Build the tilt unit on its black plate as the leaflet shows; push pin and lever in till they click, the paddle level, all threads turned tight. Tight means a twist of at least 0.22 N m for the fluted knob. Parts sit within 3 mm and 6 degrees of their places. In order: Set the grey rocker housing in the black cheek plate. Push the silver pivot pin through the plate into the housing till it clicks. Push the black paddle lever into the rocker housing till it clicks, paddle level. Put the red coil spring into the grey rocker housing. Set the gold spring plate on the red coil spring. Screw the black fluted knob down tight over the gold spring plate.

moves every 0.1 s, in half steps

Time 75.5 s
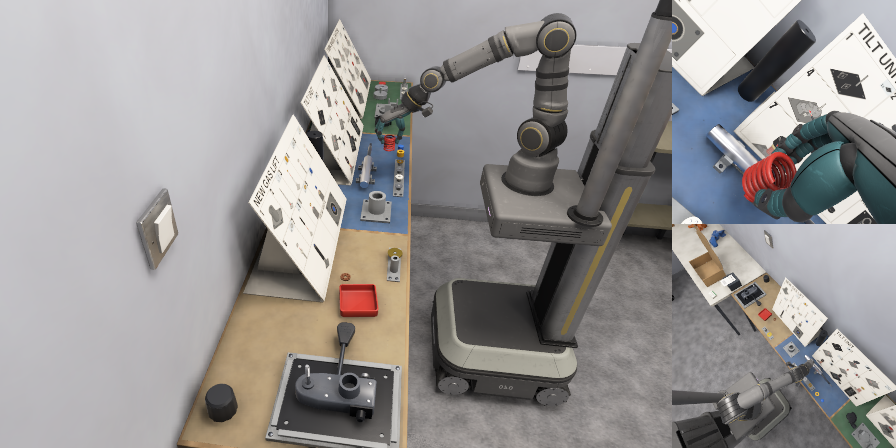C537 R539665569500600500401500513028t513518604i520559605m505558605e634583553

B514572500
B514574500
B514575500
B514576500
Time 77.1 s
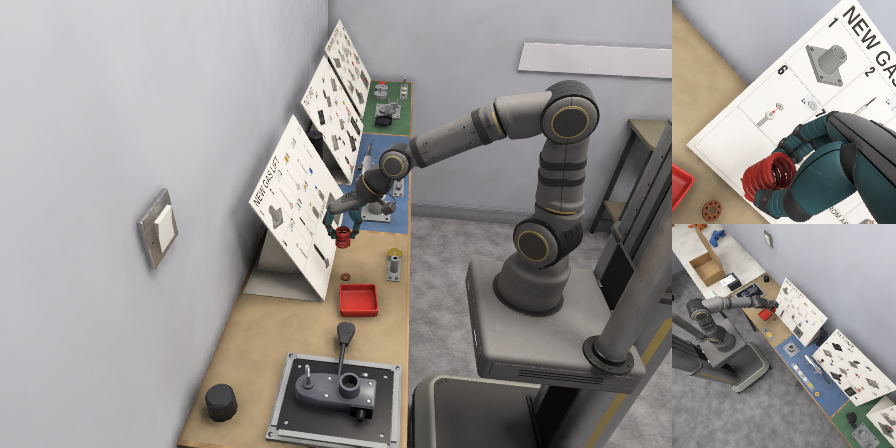C537 R503665456500600501401500513028t513518604i520559605m505558605e598583439

B509547500
B508542500
B507536500
B506531500
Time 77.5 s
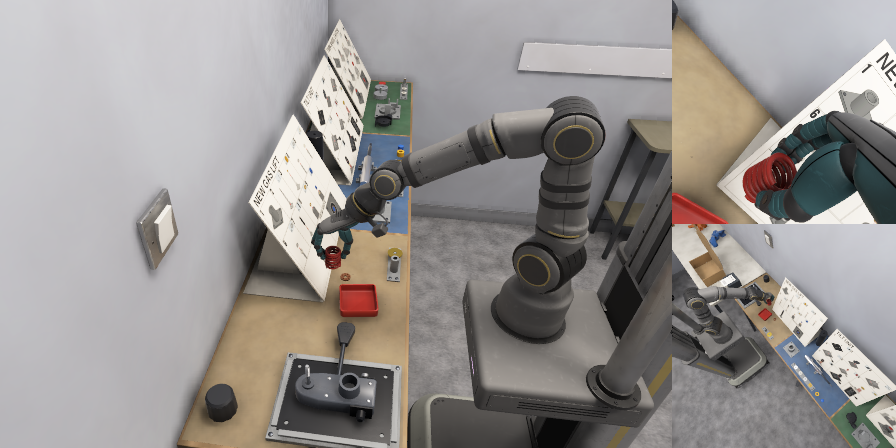C537 R498665440500600501401500513028t512518604i520559605m505558605e592583422

B505526500
Rt502511498 B504521500
B503515500
B502509500
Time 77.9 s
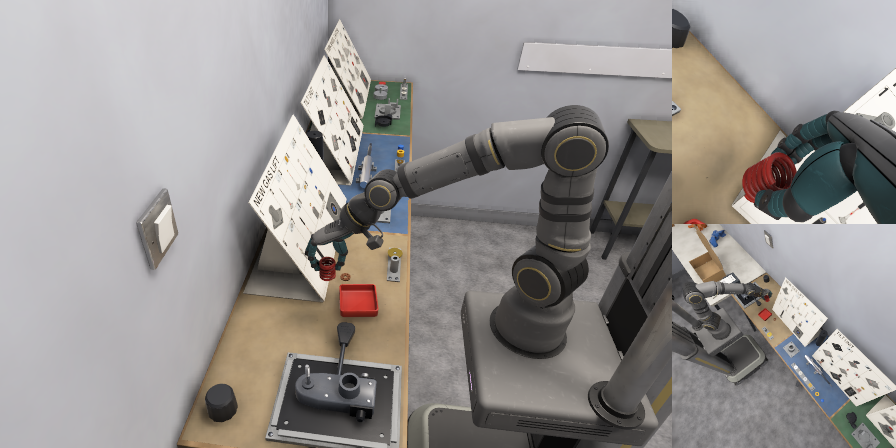C537 R495665432500600501401500513028t512518604i520559605m505558605e589583413

hold
hold
R501498498
R496490478500494500500
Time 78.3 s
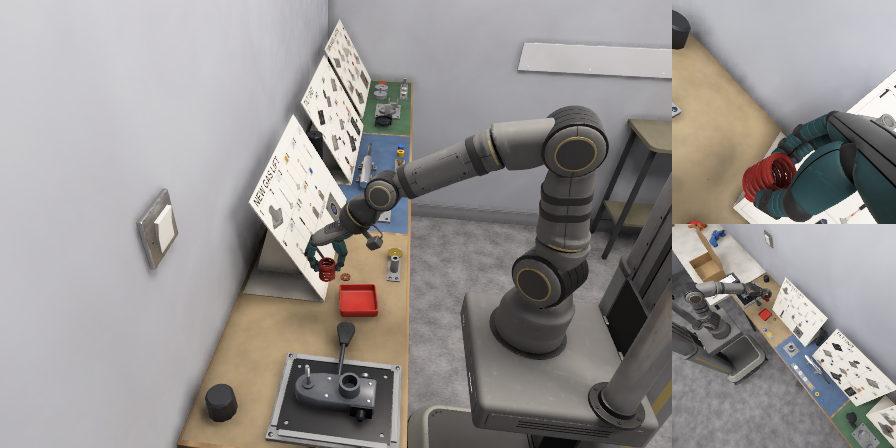C537 R495665431500600500401500513028t513518604i520559605m505558605e589583412

R492482454500488500500
R486482419499480502500
R484490391499476502500
R480496374498474501500
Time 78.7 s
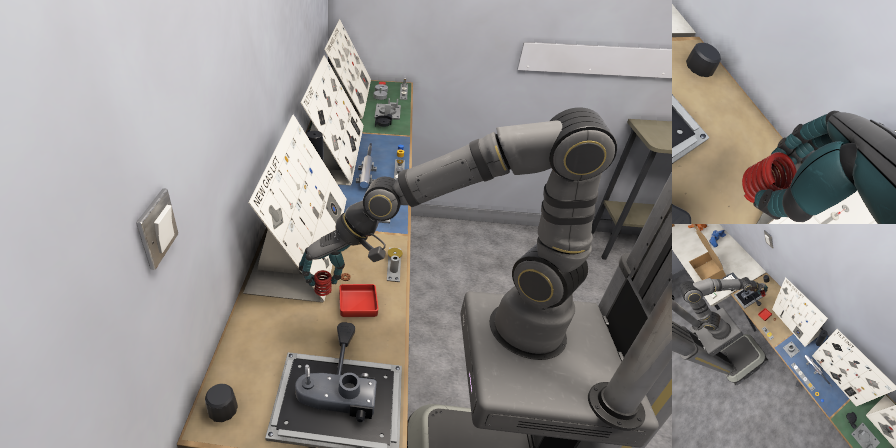C537 R493663416499600501400499501028t513518604i520559605m505558605e590583410

R480498369498474499500
R480496369498474501500
R480496367499474502500
R481496372499474502500
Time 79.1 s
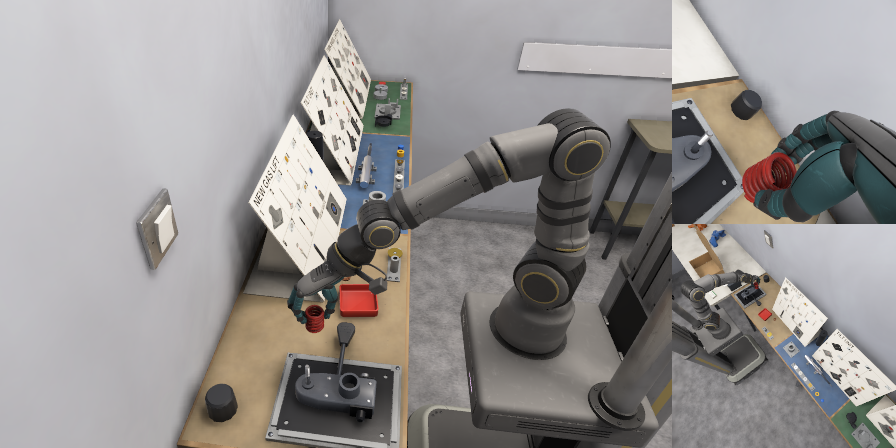C537 R489662393498600500401498485028t513518604i520559605m505558605e587583410

R482500382498476501500
R487512417498482501500
R492524454
R497522482
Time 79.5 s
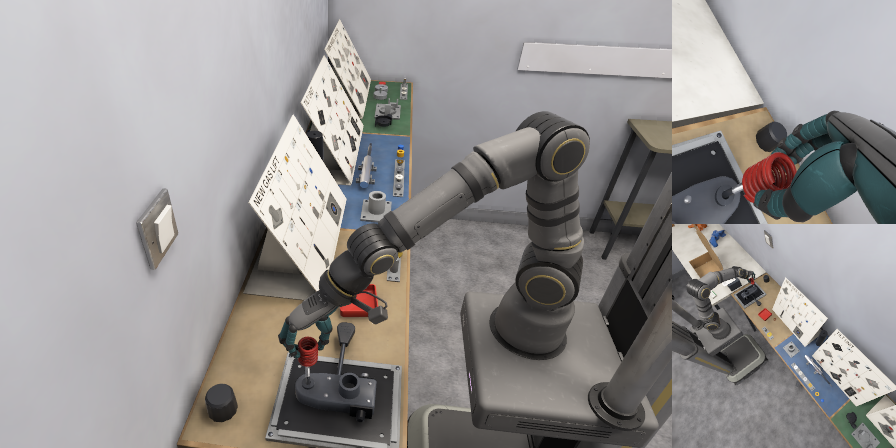C537 R487665378498600499403498476028t513518604i520559605m505558605e580585412

R499512496
hold
hold
hold
R499522504m500495499
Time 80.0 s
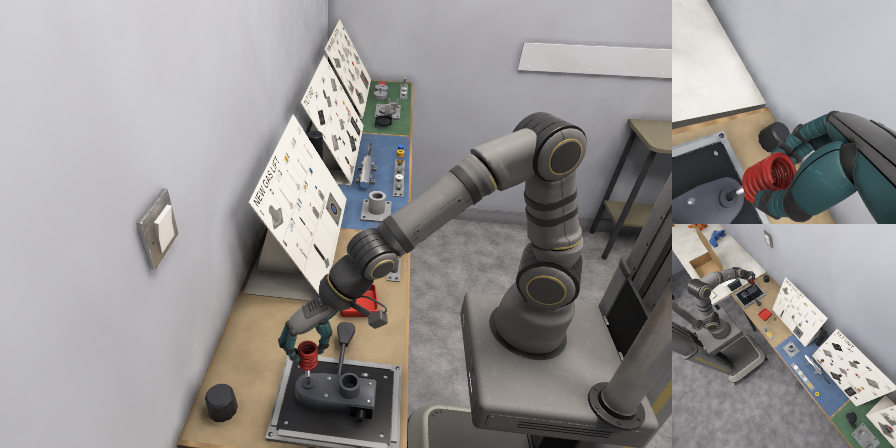C537 R487666378498600499403498475028t513518604i520559605m505558605e579585412

R501544504
R501564502
R500568500
R500560500
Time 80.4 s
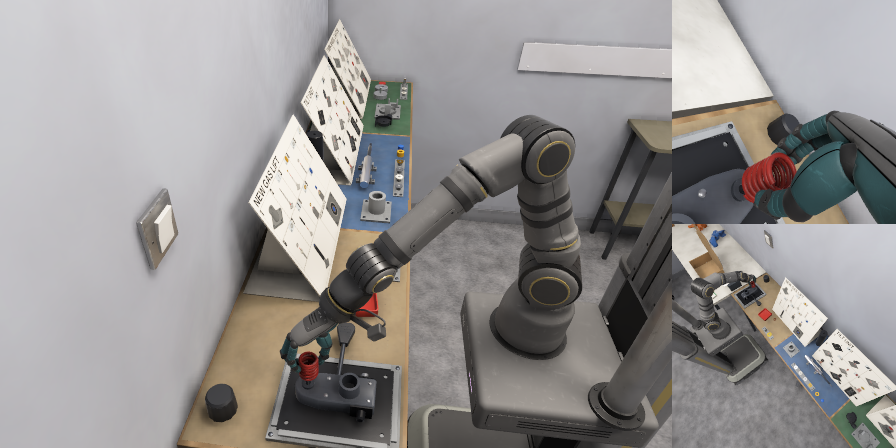C537 R487675378498600499403498476028t513518604i520559605m505558606e575587412

R500544500
R499522502
hold
hold
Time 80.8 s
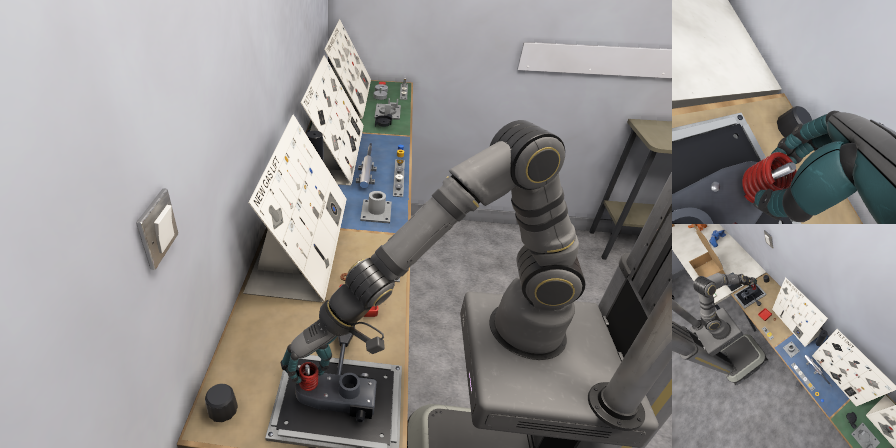C537 R487681378498600499403498475028t513518604i520559605m505558606e572588410

hold
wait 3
R500498500
hold
hold
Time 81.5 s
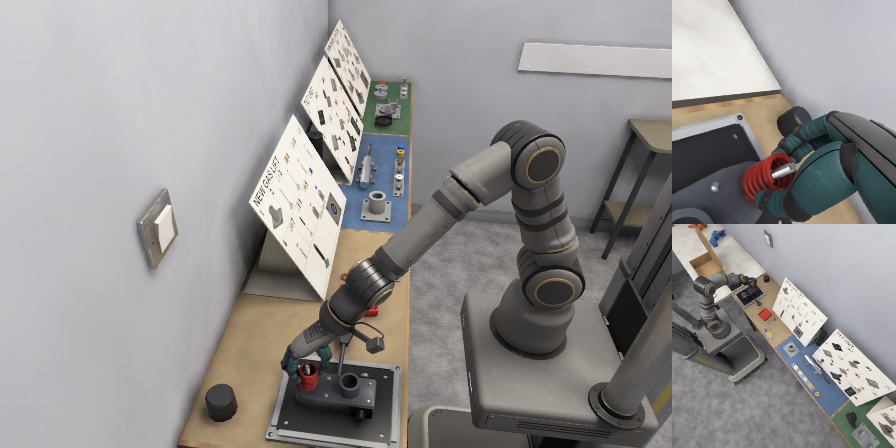C537 R487681378498600499403498476028t513518604i520559605m505558606e572588410

R500500500t501506499i500497499m500497499
Rt500499500i500499500m500499500
Ri500501500m500501500
Rt500498500i500502500m500502500
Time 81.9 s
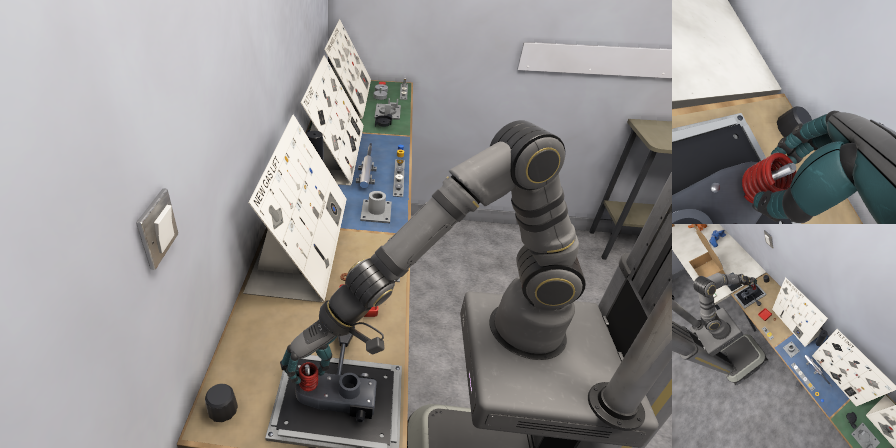C537 R487681378498600499403498476031t513516605i520560606m505559606e572588410

Rt500498500i500503500m500503500
Rt500497500i500503500m500503500
Rt500493500i500508500m500510499
Rt500493500i500508500
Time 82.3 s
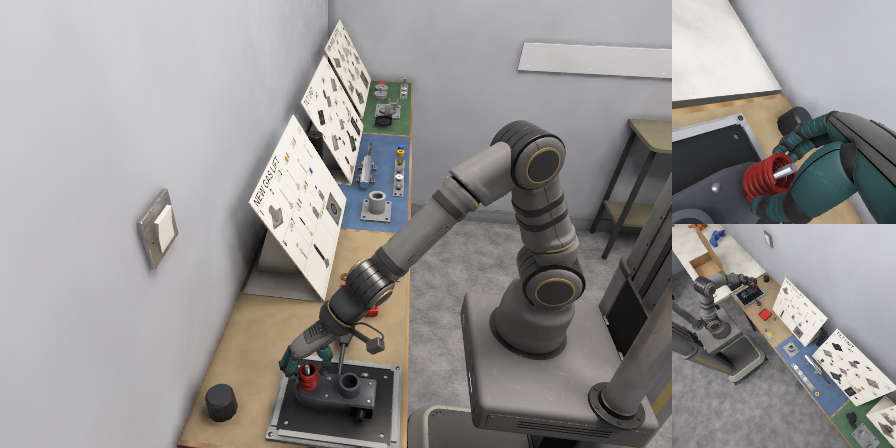C537 R487681378498600499403498475042t513512605i520566606m505566606e572588410

Rt500495500
hold
hold
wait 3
R501470502t500501500i500499500m500499500
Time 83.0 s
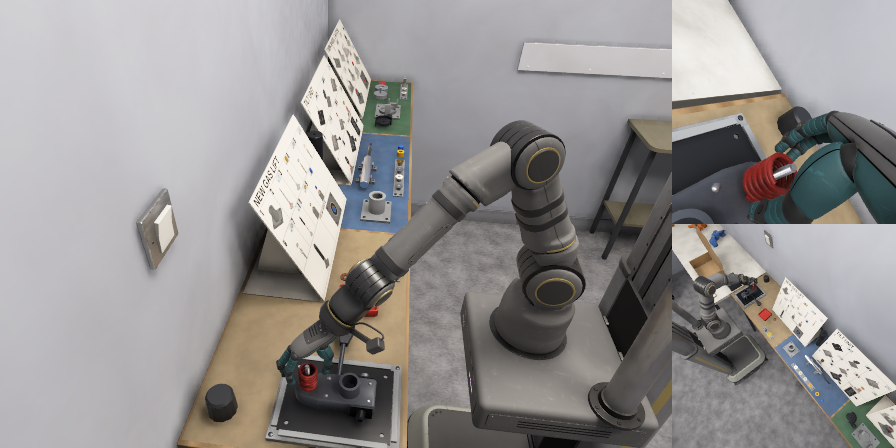C537 R487681378498600499403498475050t512508605i520570606m505571605e572588410

R501446511
R501438546500504500500
R501454584501506498500
R503472613501510498500
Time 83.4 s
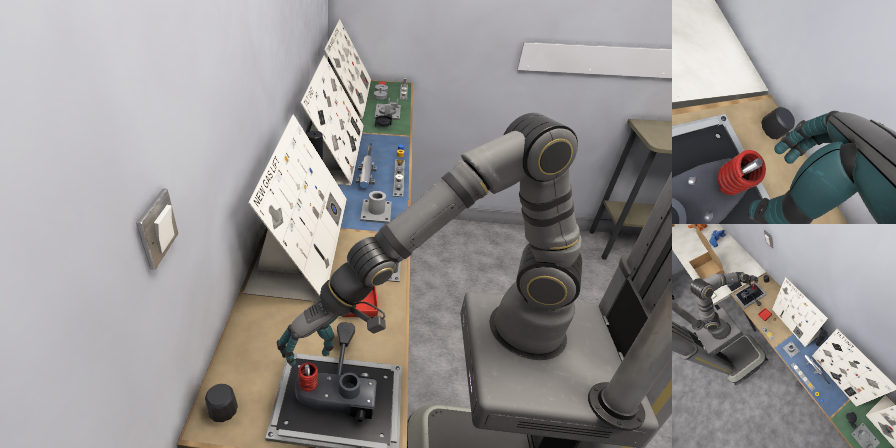C537 R488672385498600499403498477048t512509605i520569606m505570605e578586414

R507486627501512498500
R518494632500512500500e535496531
R528498633500512500500e537496530
R541500631501514498500e544494521
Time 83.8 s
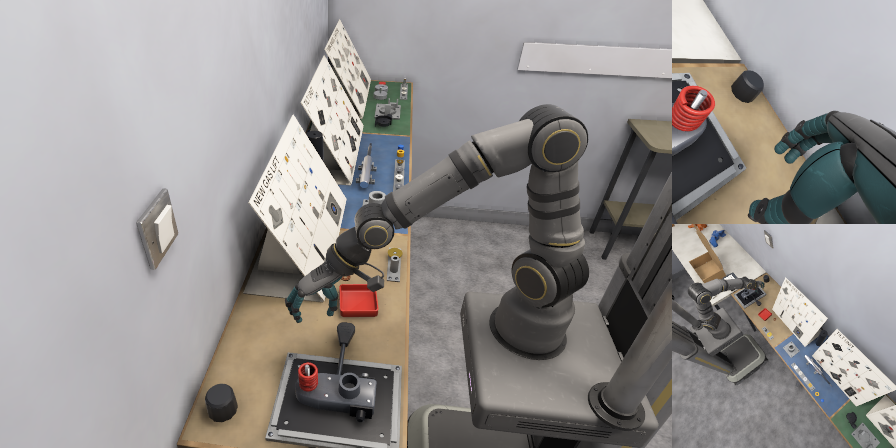C537 R490671407498600499401498484048t512509605i520569606m505570605e584585419

R551500627501514498500
R558500625501514498500
R559500625500512500500
R562500624501512498500
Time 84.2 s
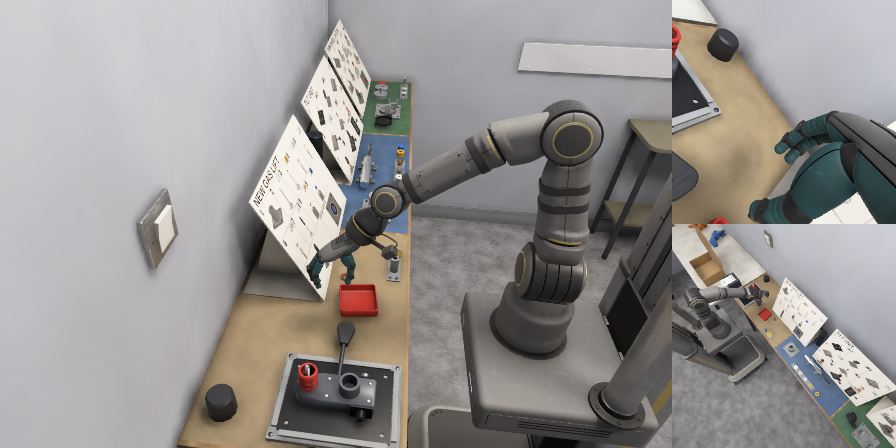C537 R500671429499600499400499492048t512509605i520569606m505570605e592584422

R563500622501512498500
R566502619501514498500
R569508616501514498500
R574516611501514498500
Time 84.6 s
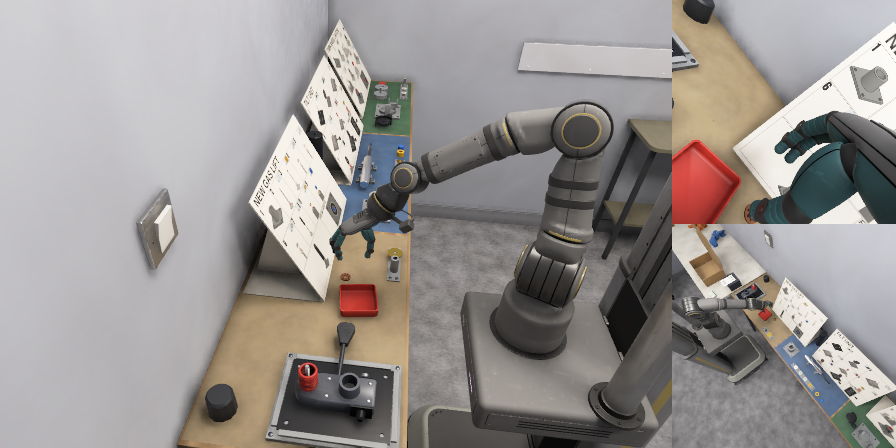C537 R511671450499600499400499500048t512509605i520569606m505570605e601586430

R578522604502512499500
R584530597502512499500
R590534593501512498500
R591540589501514498500
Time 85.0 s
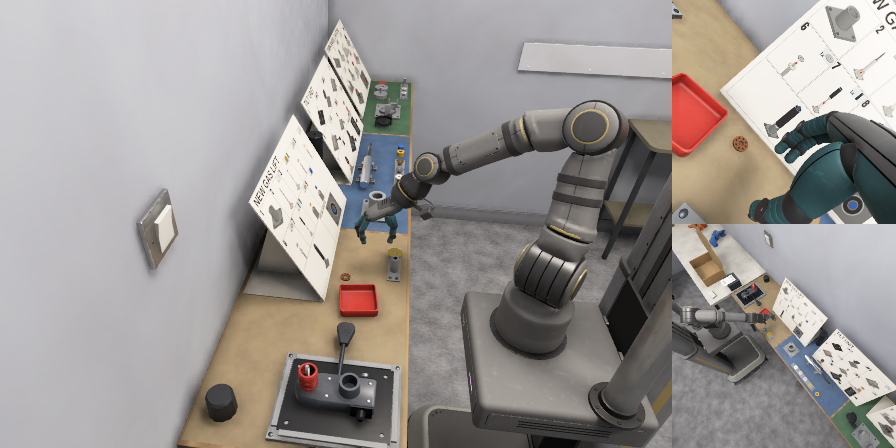C537 R524675466499600500400499507048t512509605i520569606m505570605e610589435

R585544581501512498500
R559550557
R531554530500504500500
R509540511
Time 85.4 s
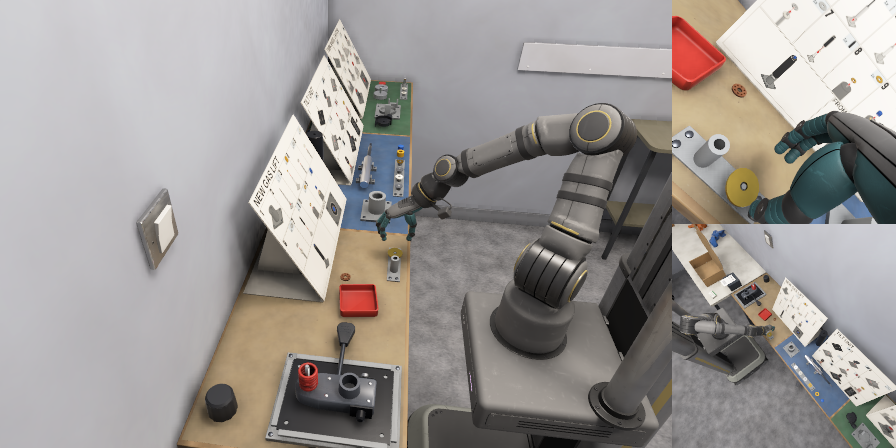C537 R538685479500600500401500513048t512509605i520569606m505570605e617594441

R501520502
hold
R498500499
hold
R498502499
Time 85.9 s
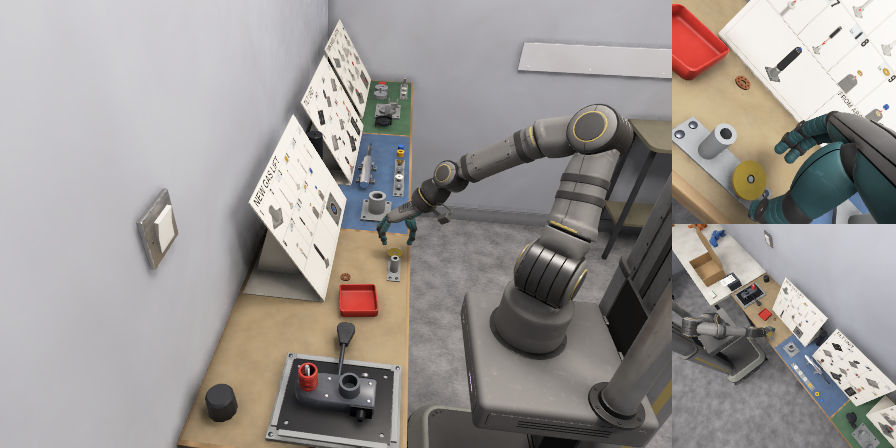C537 R538687480500600500401500513048t512509605i520569606m505570605e617595443

R497514495
R497530489501502498500
R496540491
R497542495
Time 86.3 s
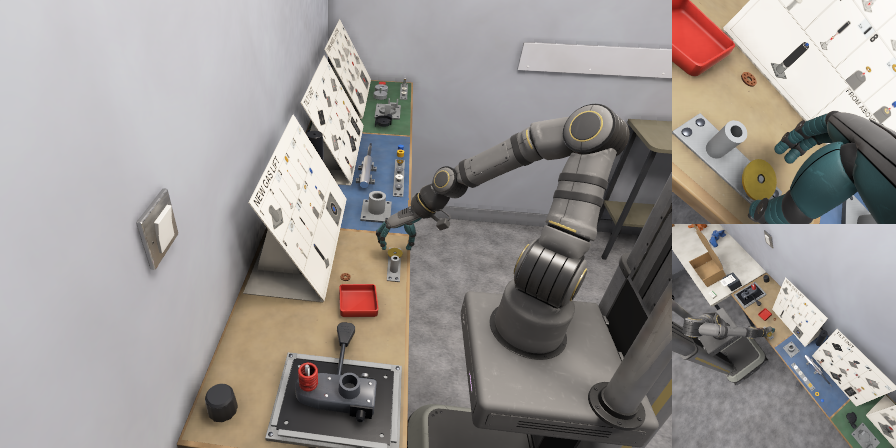C537 R538692478500600500401500514048t512509605i520569606m505570605e616596445

R498530499
hold
hold
hold
Rt500503500i500497500m500497500
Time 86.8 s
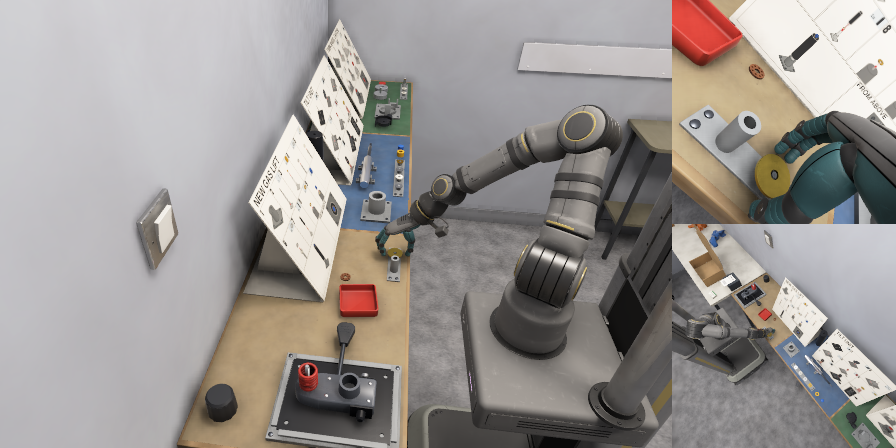C537 R538695478500600500401500514048t512509605i520569606m505570605e615597447

Rt500508500i500495500m500492500
Rt500505500i500495500m500490500
Rt500504500i500495500m500495500
Rt500504500i500494500m500496500
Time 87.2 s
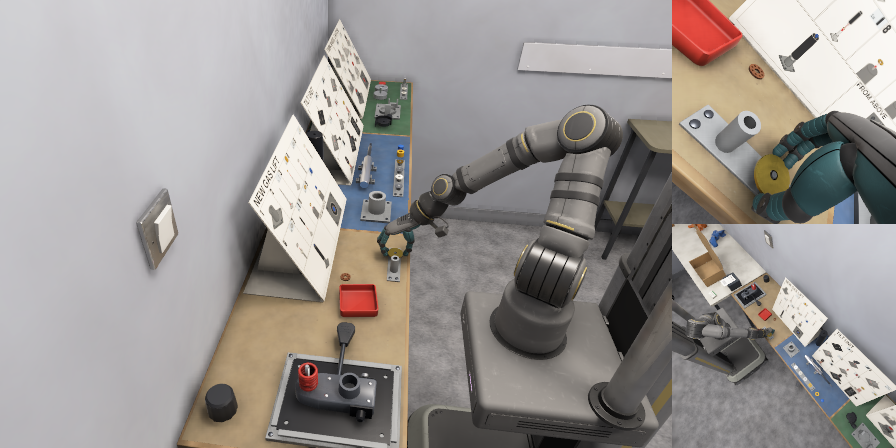C537 R538695478500600500401500514036t513515605i520564606m505561605e615597447

hold
Rt500501500i500499500m500499500
Rt501503499i499499499m500499499
hold
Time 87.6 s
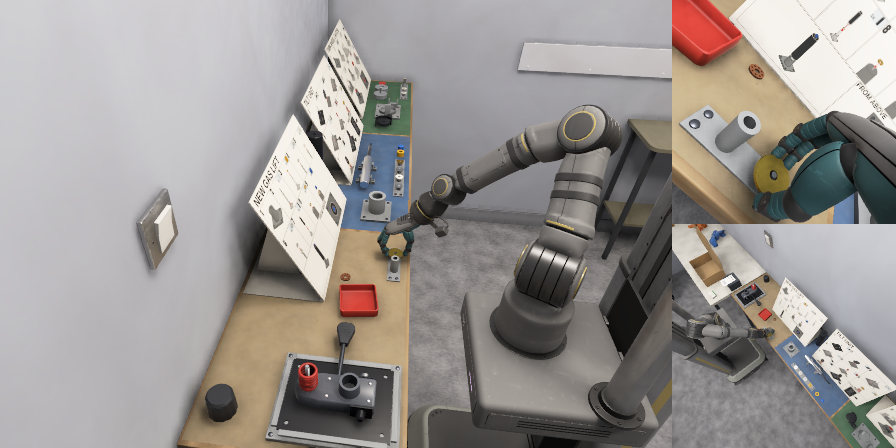C537 R538695478500600500401500514033t512516605i520562606m505561605e615597447

Rt501505499i500497499m500497499
Rt500504500m500497500
hold
R498498499
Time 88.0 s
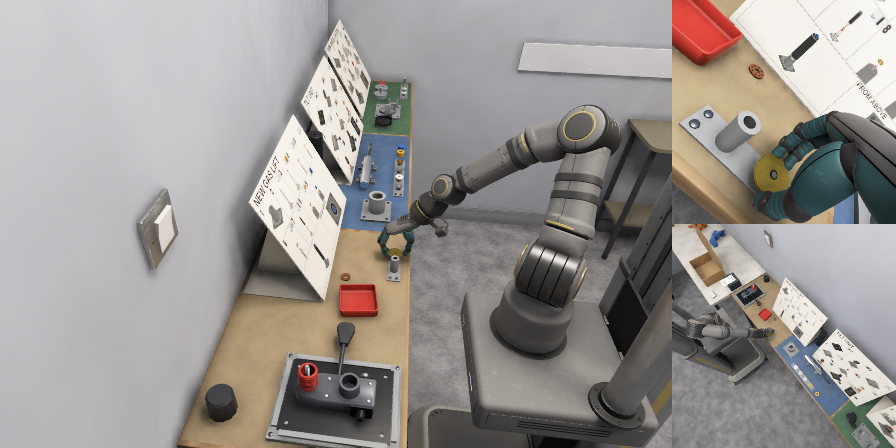C537 R538695478500600500401500514032t513516605i520561605m505560605e615597447

R498494499
R498486499
R500472500
R500460500
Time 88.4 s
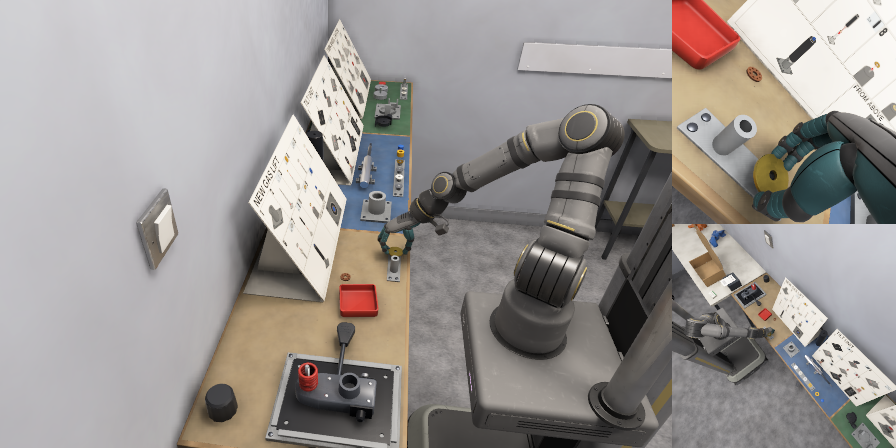C537 R538693478500600500401500514032t513516605i521561605m505560605e615596446

R500454500
R498456499
R498470499
hold
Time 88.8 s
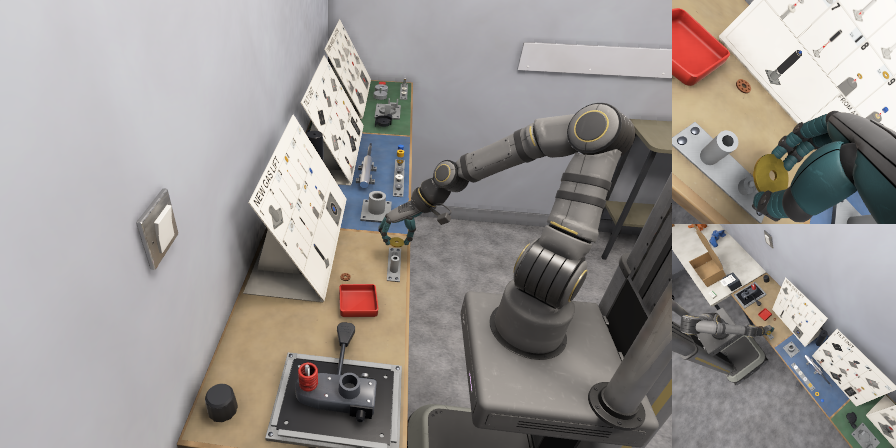C537 R538686478500600500401500514032t513516605i521561605m505560605e616593440

hold
hold
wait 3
R498502499
hold
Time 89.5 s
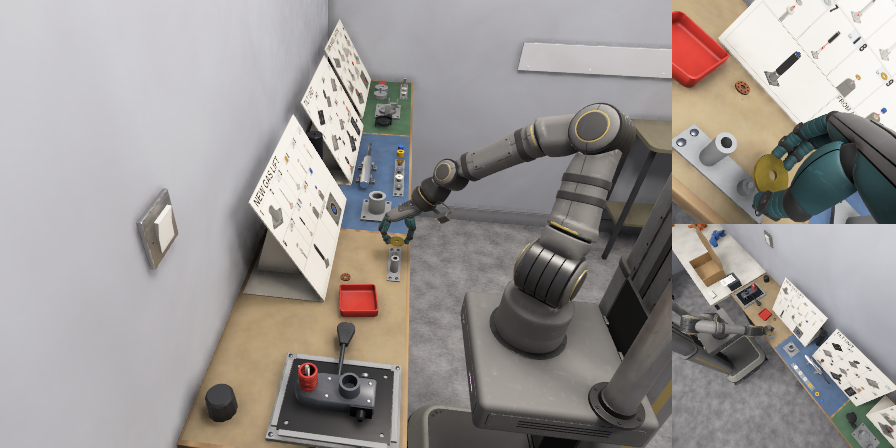C537 R538685478500600500401500514032t513516605i521561605m505560605e616593440

hold
hold
R480488484500496500500
R460476466500494500500
R435462444500490500500
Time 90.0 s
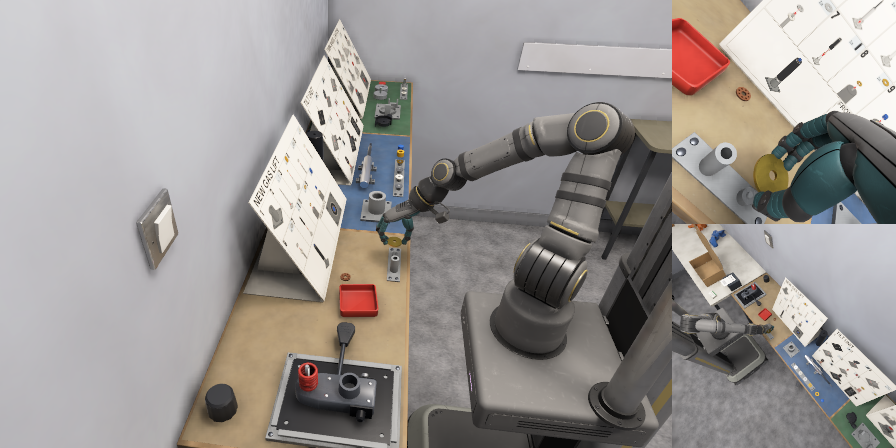C537 R535684476500600500401500512032t513516605i521561605m505560605e615592439

R422454432500490500500
R414452423502488501500
R413452419502488501500
R415458411500486500500
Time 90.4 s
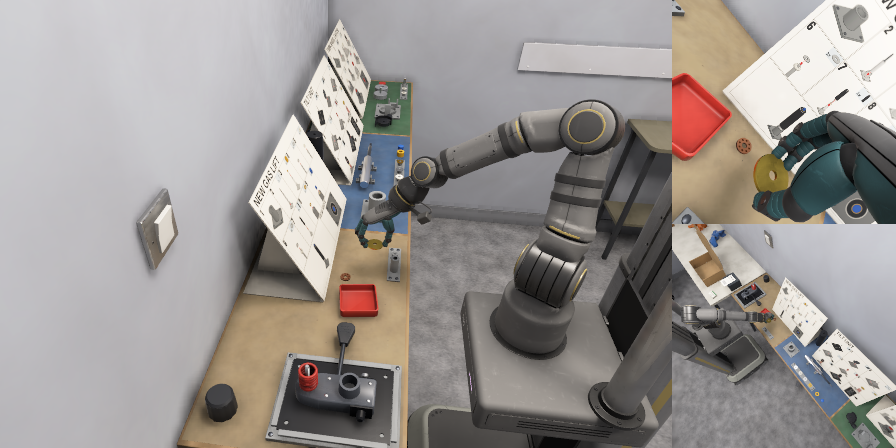C537 R521676463500600501400500506032t513516605i521561605m505560605e606588433

R419464406500486500500
R425474399500488500500
R431482395500488500500
R436490390500488500500t499505499i499498500e452488451
